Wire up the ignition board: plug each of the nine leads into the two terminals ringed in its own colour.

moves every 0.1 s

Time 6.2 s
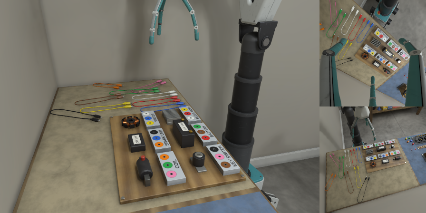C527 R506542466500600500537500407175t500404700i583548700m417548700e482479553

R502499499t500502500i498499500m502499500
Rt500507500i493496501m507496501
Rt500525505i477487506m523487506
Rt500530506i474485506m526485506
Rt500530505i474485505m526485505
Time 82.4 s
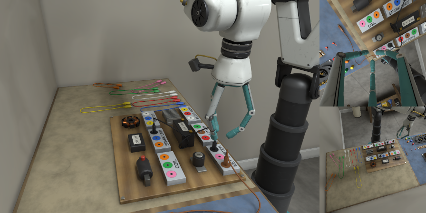C527 R535585377498600508571496570028t500478700i516508700m481511699e495475438

R474497473505459503500
R474499474502458502500
R473499474500457501500
R473500474500457500500e500505497
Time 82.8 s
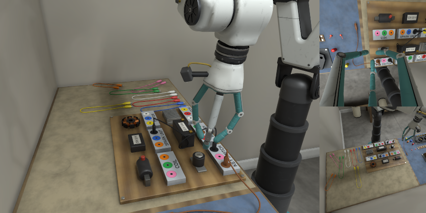C527 R525584367490599511527492596028t500478700i516508700m481511699e497477433

R473502474500457500500
R473505474500457500500
R473510475499457501500
R473515475499457501500
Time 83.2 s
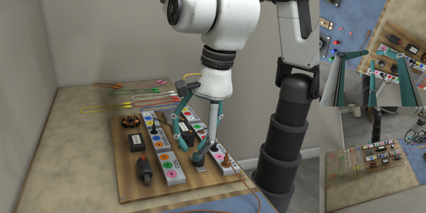C527 R515586358486599505479492597028t500478700i516508700m481511699e497480432

R474523476499457501500
R476531478500457500500
R480539481500459500500
R484543485499464500500
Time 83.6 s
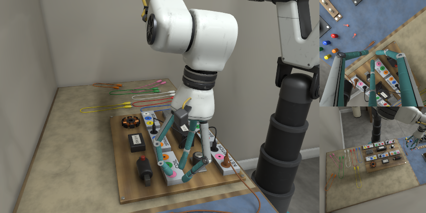C527 R506595350486599498436493576028t500478700i516508700m481511699e496489431

R488542489499473501500
R492538492499483501500
R495530494
R497522495
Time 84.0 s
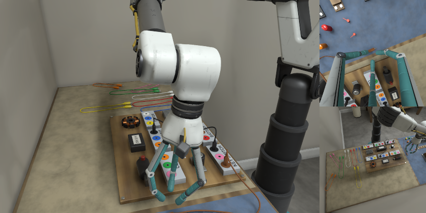C527 R503608347487599494419493559028t500478700i516508700m481511699e496498430

R499512497
hold
R501501499
hold
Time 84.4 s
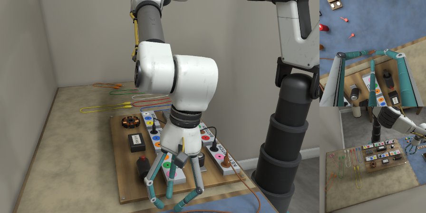C527 R502612346486599494419493558028t500478700i516508700m481511699e496500429

hold
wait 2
R504508501500507500500e503502494
R506517501500513500500e505508491
R506522501500514500500
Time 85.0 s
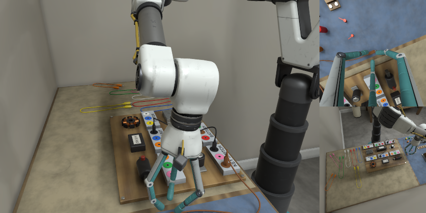C527 R503614346486599494423493563028t500478700i516508700m481511699e497501428

R504521500
R503515500500505500500
R502510501
R500505500
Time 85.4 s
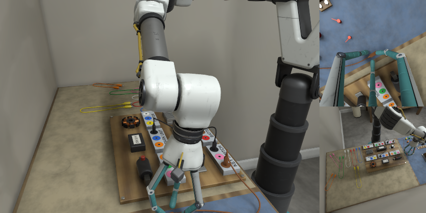C527 R503620346486599496428493569028t500478700i516508700m481511699e498504426

R499503500
R498504499i500501500
R498504499i500502501
Ri500501501
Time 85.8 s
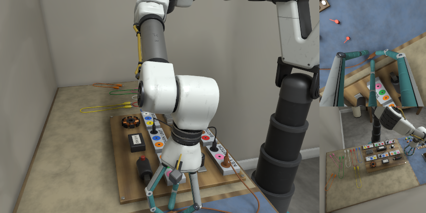C527 R502621346486599495428493569028t500478700i515508699m481511699e498505426

hold
R501502501
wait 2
Rt500503501m503499501
hold
Rt500504501m503498501
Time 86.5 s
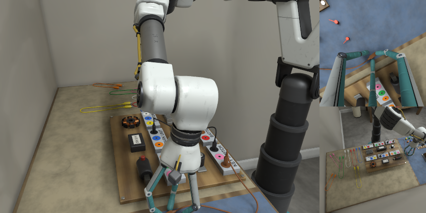C527 R502621346486599495428493569024t500480700i514508699m483510700e498505426

Rt500505500m504497500
Rt500506499m505497499
Rt500506499m505497500
Rt500504499m504498499
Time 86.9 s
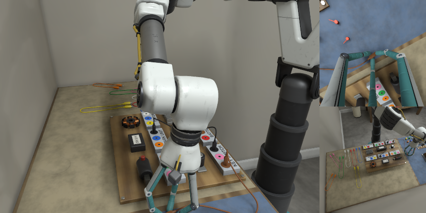C527 R502621346486599495428493569017t500487700i514508699m487507700e498505426

Rm505498499
Rt500503499m507497498
Rt500504499
Rt500505499m507496497
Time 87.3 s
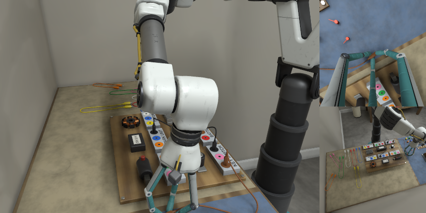C527 R502621346486599495428493569015t500488700i515508699m489507700e498505426

Rt500505499
Rt500505499
hold
R501499501
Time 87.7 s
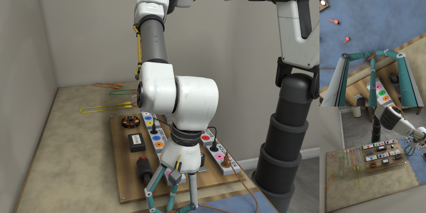C527 R502621346486599495428493569015t500489700i515508699m489507700e498505426

R501493501
R502486501
R504480501t500500499m501497500
R505480501t500499499m502495500
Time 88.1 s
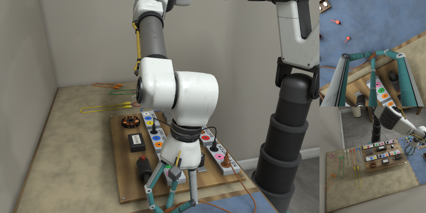C527 R502618346486599496428493570015t500489700i516509700m490508700e498503427

Rt500499499m502493500
Rm503493499
Rt500503499m504494498
Rt500505499m505497498
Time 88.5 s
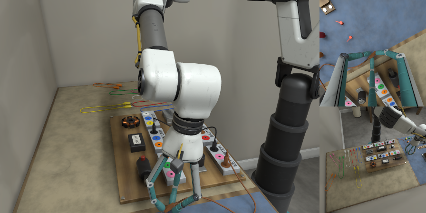C527 R503615347486599496428493569016t500486699i515509700m489504701e497501427

hold
Rt500503500i496498500m502502499
Rt500504500i497498500m502503498
Ri497498501m502503499
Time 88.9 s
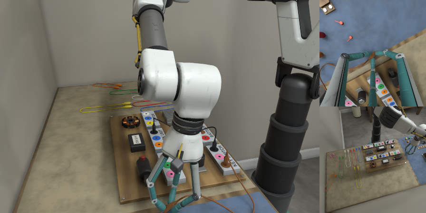C527 R503615347486599496428493569014t500489700i513508700m489507700e497501427

Rt500503500i497497500m503500498
Rm503496499
Rt500501500i495496499m503492499
hold
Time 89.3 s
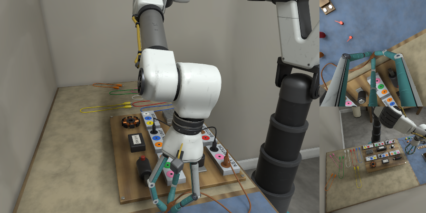C527 R503615347486599496428493569011t500489700i511506700m490507700e497501427

hold
hold
hold
R503493500t500510496i490495496m510495496
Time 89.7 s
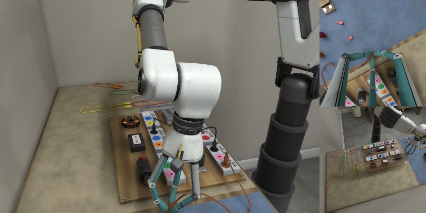C527 R503615347486599496428493569010t500488701i510505700m489505700e497501427

R505488501t500517493i481490491m519490492
R508484501t500522490i474486487m526485487
R509483502t500520492
R507487502t500513496i483489493m518487492
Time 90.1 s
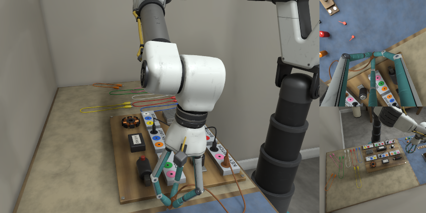C527 R505611347486599495428493569006t500492699i507505699m491507700e497498428

hold
hold
Rt500514495i483490492
hold
hold
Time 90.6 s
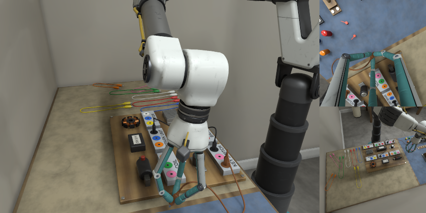C527 R505609347486599496428493569007t500491699i508504699m490506700e497497428

R503490504
R505480509501501500500
R508468518501505498500
R511462527502510496500i483491492m518487491
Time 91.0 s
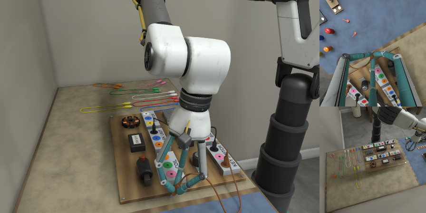C527 R507603351487599497430493571007t500491699i508504699m490506700e496494430

R514461538502516493500
R517466549502521490500
R519476557501526488500t500515495i482490492m519486491e483487553
R520485562501529486500t500517494i480489491m522485490
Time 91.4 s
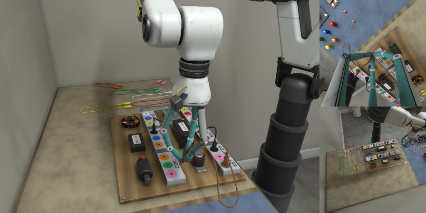C527 R512592367497600499449499586007t500491699i507504699m490505700e491487444

R521493565500531485500t500519493i477488489m524483488
R522497566499532485500t500520492i476487488m525483487
R522498567497532485500
R523499567496532485500t500517494i479488490m523484489
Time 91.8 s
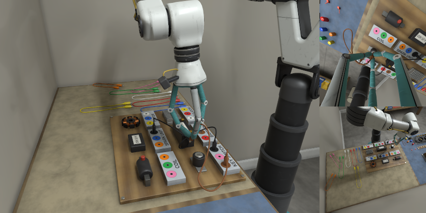C527 R520591388513599495483507598006t500491699i507505699m490505699e486488468

R523499568495531486500t500513496i484491493m518487492e506511595
R524500567494529487500t500514495i483490492m519486491e514510600
R524502565494526489500t500514495i484491493m519487491e522512599
R524505562494522491500e530516595
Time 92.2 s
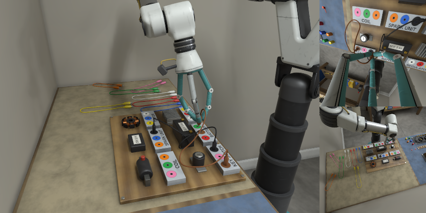C527 R528592410523596482517515597007t500490700i507504699m490505699e489491500

R522511556496517494500
R520516548498511496500
R516519536499506498500
R512522527
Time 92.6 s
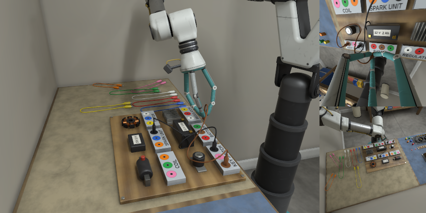C527 R534597425524594475530517594007t500490700i507504699m490505699e499497522

R508520518
R506517512e511515516
R504510506
hold
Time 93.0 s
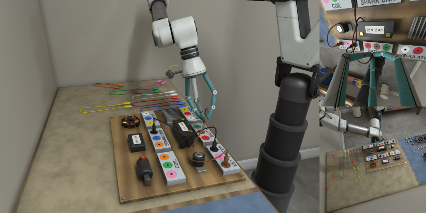C527 R535602429525594475531517594007t500490700i507504699m490505699e502501527

hold
hold
hold
R499506499499500502500
R496513499497500504500
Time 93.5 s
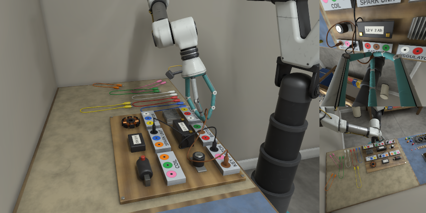C527 R535603429524594475531517594007t500490700i507504699m490505699e502501527

R496516499497500504500
R498515499t499514495i485490493
R500512500
R501510499
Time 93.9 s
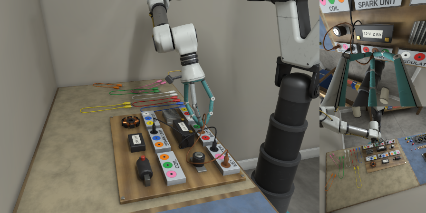C527 R533608429521594473530520593007t500490700i507504699m490505699e502503527

R501508499
R501508500
hold
Rt499516494i483489492m522486489
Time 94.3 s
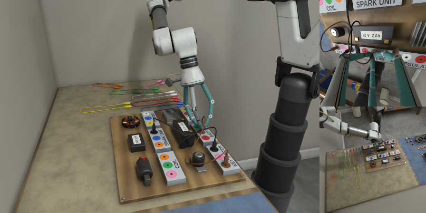C527 R533611429521594472530521593006t500490700i507504699m490504699e502504526

Rt499518493i481488491m525486488
Rt499520492i479487490m527484486
Rt499520492
Rt499520493m526485487
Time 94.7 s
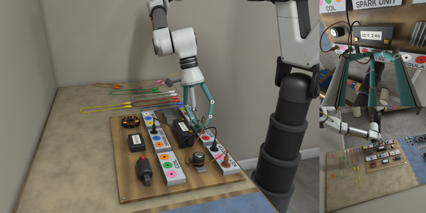C527 R533611429521594472530521593006t500490699i507504699m490504699e502504527

R502503500t499520493
R502506499t499519492
R502508500t499520492
R502509500t499520492
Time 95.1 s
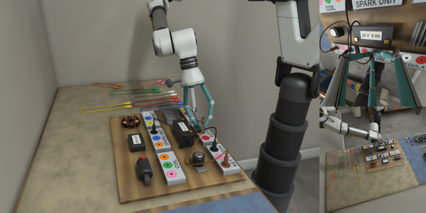C527 R533611429521594472530521593006t500490699i506503698m490504699e502504526

R501509500t499520493
Rt499520492i480488491
Rt499520492
Rt499520492
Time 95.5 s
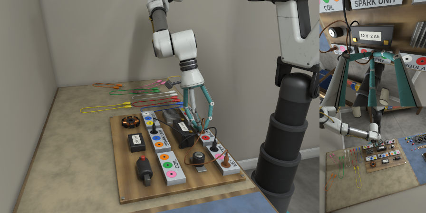C527 R533612429521594472530521593006t500490699i506503698m490504699e501505526

Rt499520493i481487491
Rt499520493
R502504500t499520493
R502501500t498520493
R502497500t498520493m527486487
Rt498520493i481488492
R502497499t498520492
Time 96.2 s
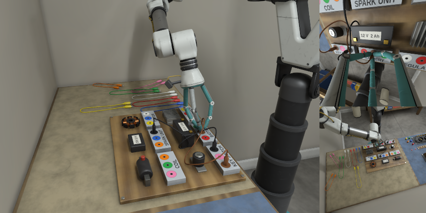C527 R533612429521594473530520593006t500490699i507503699m490505699e502505526

Rt498517494i485489493m523487489
Rt499514495i487491495m519488491
Rt499515495m520488491
Rt499515495m521487490
Rt500496499i505503499m495503499
Rm495502499
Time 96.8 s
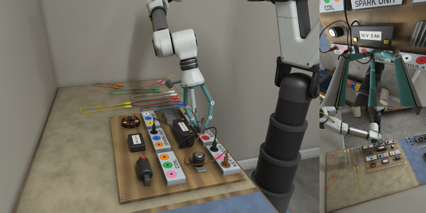C527 R533612429521594473530520593010t500489699i509505699m489506698e501505526

hold
R501499500t500494499i507503500m494503500
Rt500492501i504502501m493504501
Rt500492501i502502501m495504501
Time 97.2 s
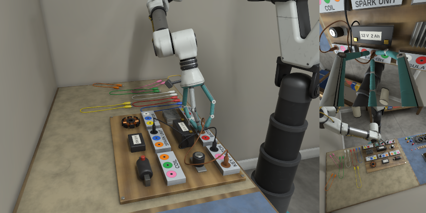C527 R533612429521594473530521593026t500480699i516508699m481510698e501505526

Rm498502501
hold
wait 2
R502488499501500501500
R502476499502500502500
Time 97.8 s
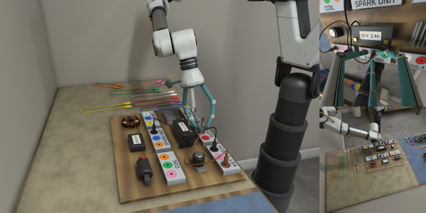C527 R533611429521594473530520593029t500478699i516509700m481511699e502504526

R503459498505500504500e499481501
R503448498508501507500
R504439499513507509500
R504437503517514511500
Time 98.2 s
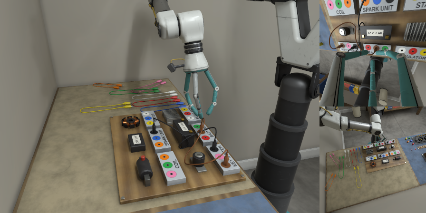C527 R533596429515597480531515594029t500478699i515509700m481511699e500498524

R502442511518522511500
R500450519519528511500e490467476
R497462529518532509500e497474491
R496473536517534506500e504482501
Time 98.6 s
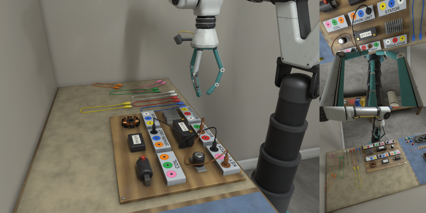C527 R532580435500600498555502583029t500478699i515509700m481511699e495487514

R494484540515535504500
R493491543513537502500
R492495545509539501500
R492498548505540500500
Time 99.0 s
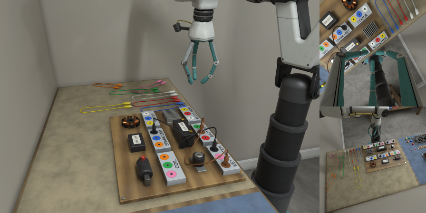C527 R529575450499599513584494554029t500478699i515509700m481511699e499486522

R492500549502541500500
R493503549501542500500
R493508548501542500500
R493514546501542500500
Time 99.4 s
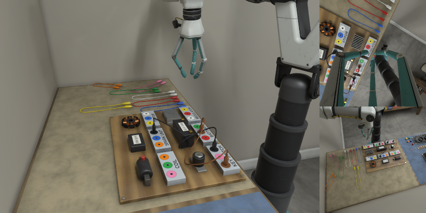C527 R526576466506599513599493509029t500478699i515509700m481511699e517496544

R493522544501542500500
R494531541501542500500
R495542536501541500500e560525532
R496549530501540501500e551520524
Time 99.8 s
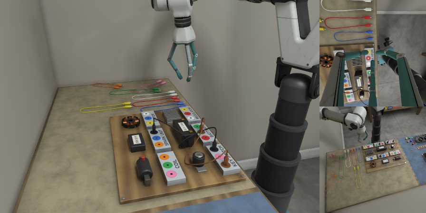C527 R524586480513599509592492462029t500478699i515509700m481511699e537505559

R496552524501535501500e537510517
R498551519500529501500e523497510
R498545516500519501500e512491506
R499538513500510501500
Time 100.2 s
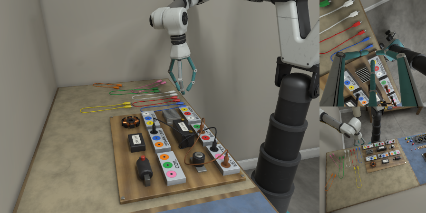C527 R523601487515599505575492434029t500478699i515509700m481511699e546506562

R499529509
R500521506
R500512503
hold
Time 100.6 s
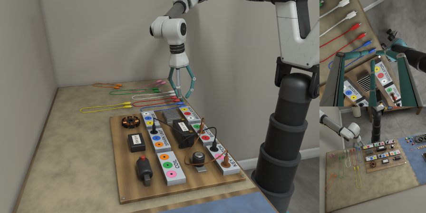C527 R523611490514599504571493430029t500478699i515509700m481511699e545505562

R501501500
hold
hold
R501508500500502500500e494494497
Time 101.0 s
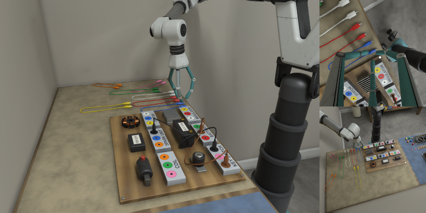C527 R523612490514599504571493430029t500478699i515509700m481511699e545505562

R500517500500503500500e487491495
R500522500e485494493
R500521500500502500500
R500515500
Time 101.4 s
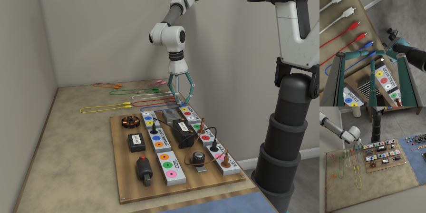C527 R522619490515599504569492428029t500478699i515509700m481511699e540503560

R501509500
R502505500
R504503500e498495500
R505503500m500501501e498495499
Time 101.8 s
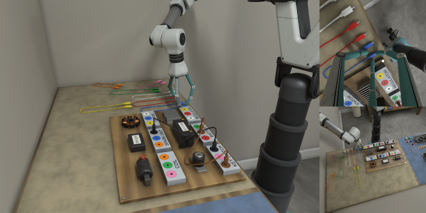C527 R523620491514599503569492428028t500478699i515509699m481510699e539502559

R505504500e499498499
Rm500502501
Rm499504501
R502502500500500500500m498505501
